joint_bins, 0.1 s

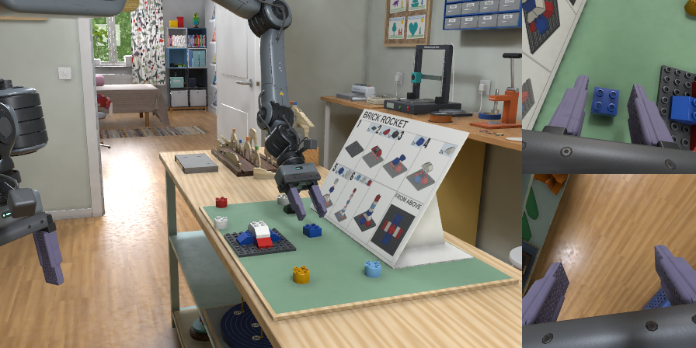R joints 20 -2 8 75 44 -92 116, 532 -311 933, 7 10 -99, 22 -97 -8, 94. L joints 37 64 -106 87 25 -8 -107, 433 380 863, 70 -25 -67, -35 -94 0, 44. Torso joints 612. Base. Camera 1183 -525 1235, -69 68 -23, 70 71 0

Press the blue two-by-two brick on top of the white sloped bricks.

128 128 128 128 128 128 128 255 128 123 125 120 131 129 131 120 128 128 128 128
